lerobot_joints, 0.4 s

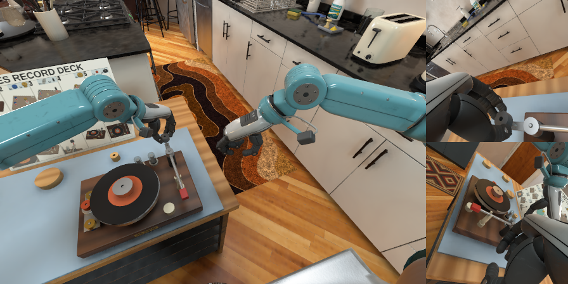R joints 68 63 -64 124 87 -61 -14, 407 -177 172, 0 0 -100, 35 94 0, 10, tips 18 29 106, 18 65 107, 6 43 75. L joints 84 21 -83 88 63 -58 24, 553 -2 152, 1 2 -100, -70 71 1, 17, tips 15 -31 124, 24 -64 125, 6 -64 124. Torso joints 308. Base. Head -18 49. Camera 143 -24 561, 63 -20 -75, -30 -95 0
{"right_j1.pos": 67.7, "right_j2.pos": 62.6, "right_j3.pos": -63.6, "right_j4.pos": 123.6, "right_j5.pos": 87.4, "right_j6.pos": -61.1, "right_j7.pos": -13.9, "right_grip.pos": 10, "right_thumb_x.pos": 17.8, "right_thumb_y.pos": 29.2, "right_thumb_z.pos": 106.3, "right_index_x.pos": 17.7, "right_index_y.pos": 64.9, "right_index_z.pos": 107.5, "right_middle_x.pos": 6.2, "right_middle_y.pos": 43.5, "right_middle_z.pos": 74.6, "left_j1.pos": 84.2, "left_j2.pos": 21.1, "left_j3.pos": -83.0, "left_j4.pos": 87.8, "left_j5.pos": 63.0, "left_j6.pos": -57.9, "left_j7.pos": 24.0, "left_grip.pos": 18, "left_thumb_x.pos": 14.9, "left_thumb_y.pos": -31.4, "left_thumb_z.pos": 123.8, "left_index_x.pos": 24.2, "left_index_y.pos": -63.6, "left_index_z.pos": 124.8, "left_middle_x.pos": 6.1, "left_middle_y.pos": -63.9, "left_middle_z.pos": 124.2, "t1.pos": 308.2, "forward.pos": 0.0, "left.pos": 0.0, "turn_left.pos": 0.0, "pan.pos": -17.8, "tilt.pos": 48.6}

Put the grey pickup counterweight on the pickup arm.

{"right_j1.pos": 67.7, "right_j2.pos": 62.6, "right_j3.pos": -63.6, "right_j4.pos": 123.6, "right_j5.pos": 87.3, "right_j6.pos": -61.1, "right_j7.pos": -13.8, "right_grip.pos": 10, "right_thumb_x.pos": 18.2, "right_thumb_y.pos": 28.6, "right_thumb_z.pos": 106.2, "right_index_x.pos": 17.7, "right_index_y.pos": 64.9, "right_index_z.pos": 107.4, "right_middle_x.pos": 6.1, "right_middle_y.pos": 43.5, "right_middle_z.pos": 74.7, "left_j1.pos": 83.6, "left_j2.pos": 21.6, "left_j3.pos": -82.7, "left_j4.pos": 87.9, "left_j5.pos": 63.3, "left_j6.pos": -57.1, "left_j7.pos": 23.8, "left_grip.pos": 2, "left_thumb_x.pos": 16.0, "left_thumb_y.pos": -41.8, "left_thumb_z.pos": 120.6, "left_index_x.pos": 23.0, "left_index_y.pos": -57.5, "left_index_z.pos": 122.9, "left_middle_x.pos": 6.1, "left_middle_y.pos": -59.7, "left_middle_z.pos": 122.4, "t1.pos": 308.2, "forward.pos": 0.0, "left.pos": 0.1, "turn_left.pos": 0.0, "pan.pos": -17.7, "tilt.pos": 48.6}
